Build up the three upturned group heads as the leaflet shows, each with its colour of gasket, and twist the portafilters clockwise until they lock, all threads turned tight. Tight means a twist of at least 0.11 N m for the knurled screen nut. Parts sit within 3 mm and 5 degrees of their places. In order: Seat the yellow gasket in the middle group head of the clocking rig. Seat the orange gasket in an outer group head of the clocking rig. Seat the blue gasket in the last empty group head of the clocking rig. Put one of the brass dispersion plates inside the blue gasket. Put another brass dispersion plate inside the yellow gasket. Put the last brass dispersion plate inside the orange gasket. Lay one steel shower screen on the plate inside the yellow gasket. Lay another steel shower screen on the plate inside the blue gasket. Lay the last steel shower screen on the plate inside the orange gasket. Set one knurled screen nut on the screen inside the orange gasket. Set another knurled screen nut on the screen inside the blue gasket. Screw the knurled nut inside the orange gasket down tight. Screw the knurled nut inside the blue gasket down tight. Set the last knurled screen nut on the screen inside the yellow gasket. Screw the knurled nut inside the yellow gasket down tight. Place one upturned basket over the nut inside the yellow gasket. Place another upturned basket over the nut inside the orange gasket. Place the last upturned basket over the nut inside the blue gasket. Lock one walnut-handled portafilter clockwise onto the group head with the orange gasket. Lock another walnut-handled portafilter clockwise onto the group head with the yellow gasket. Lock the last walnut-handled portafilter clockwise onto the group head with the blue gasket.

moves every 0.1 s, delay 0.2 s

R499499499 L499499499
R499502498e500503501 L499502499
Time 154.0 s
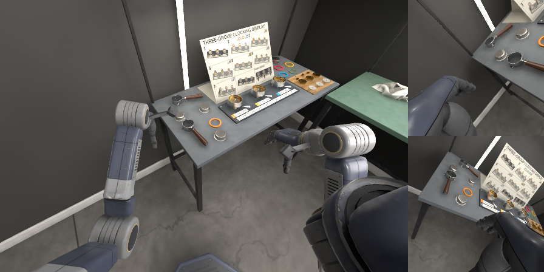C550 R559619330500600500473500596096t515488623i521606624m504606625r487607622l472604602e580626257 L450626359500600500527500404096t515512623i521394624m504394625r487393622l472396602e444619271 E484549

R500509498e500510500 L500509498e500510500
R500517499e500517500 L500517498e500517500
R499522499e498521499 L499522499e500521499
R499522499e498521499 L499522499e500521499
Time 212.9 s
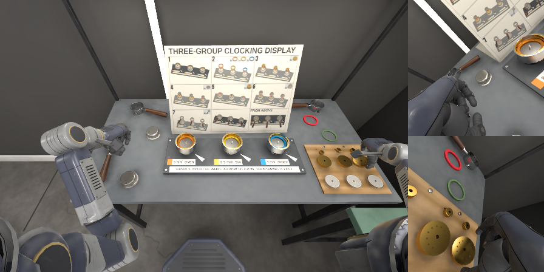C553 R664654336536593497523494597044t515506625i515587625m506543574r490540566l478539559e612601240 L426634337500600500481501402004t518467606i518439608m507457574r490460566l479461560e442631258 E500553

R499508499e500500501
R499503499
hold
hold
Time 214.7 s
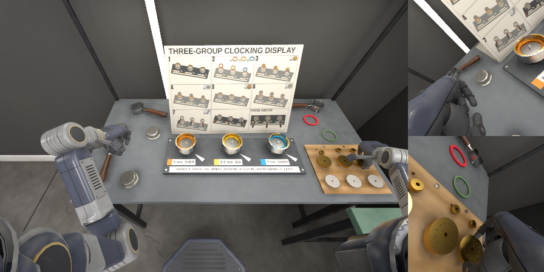C553 R664658336536593497523494597029t515515624i515575625m506544572r490540564l479540558e612601240 L426634336500600500481500402004t518467606i518439608m507457574r490460566l479461560e442631258 E500553

Ri501485497m500500497l500500498
Rm500500497r500500497l500500498
Rm500500497l500500498
R499499499
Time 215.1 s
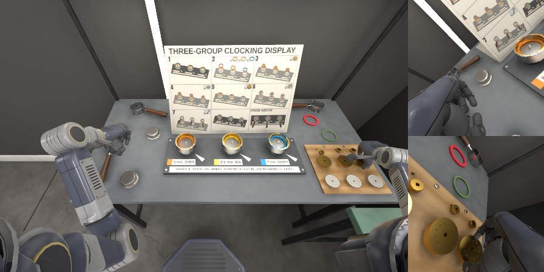C553 R664658336536593497523494597029t515516624i515575625m506544568r490540561l479540555e612601240 L426634337500600500481501402004t518467606i518439608m507457574r490460566l479461560e442631258 E500553

R500498499t501514498i502486498m500500497r500501497l500501498
R500493499
R500487499
R497478500501501500500m500501498r500501498l500501498
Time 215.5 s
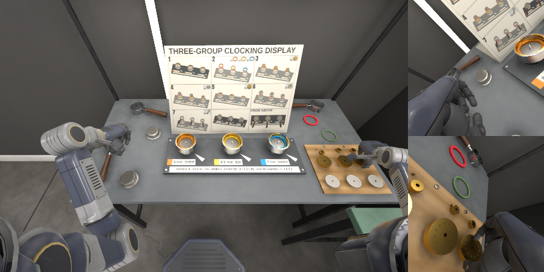C553 R663657336536593497523495597024t516519624i515572626m506544565r490541558l478541553e612601240 L426634337500600500481500402004t518467606i518439608m507457574r490460566l479461560e442631258 E500553

R492469500501502502500
R482466502502504504500
R468470506503506505500t499513497i501486496m500501499r499502499e501498500
R458477509502507505500e498503503
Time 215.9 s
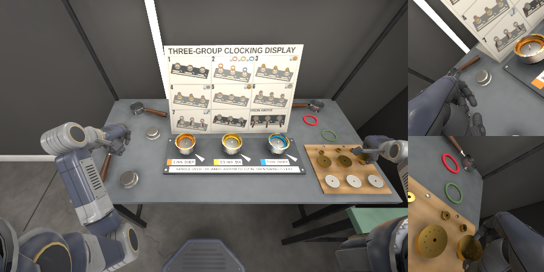C553 R660646337533594497526494596025t516519625i515572626m506545563r490542556l478542551e613599239 L426634336500600500481501402004t518467606i518439608m507457574r490460566l479461560e442631258 E500553

R453484510502507505500e495507507
R451490511502507506500e493510510
R450494510502507506500e492511512
R450496510502507505500e492511514
